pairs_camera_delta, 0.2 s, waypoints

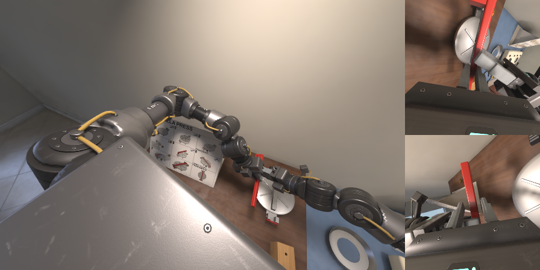R 261 161 600, -50 -12 86, 60 67 44, 38. L 238 186 584, 59 68 44, 70 -16 -69, 13. Base. Camera 749, 0 -62 -78

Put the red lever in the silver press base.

R: position x=+0 y=+1 z=+0 rotation rx=+0.0 ry=+0.0 rz=+0.0 grip=-38 | L: position x=+0 y=+0 z=-1 rotation rx=+0.1 ry=+0.0 rz=+0.0 grip=-13 | base forward=+0 left=+0 turn_left=+0.0
